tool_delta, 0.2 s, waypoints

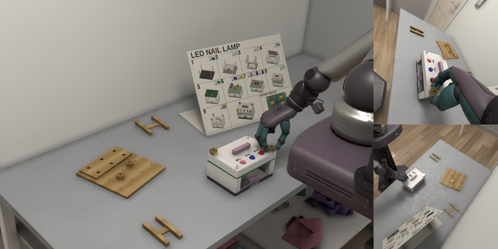R 283 783 1273, 1 100 0, -99 1 -13, 18, tips 15 30 124, 24 63 125, 6 63 124, -10 40 63, -21 39 57. Base. Camera 891, 2 49 87, 100 -3 0

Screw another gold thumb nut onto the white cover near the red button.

R501500499499500574485t502512497i499495499m500495498r500500498l501501497 B500500500
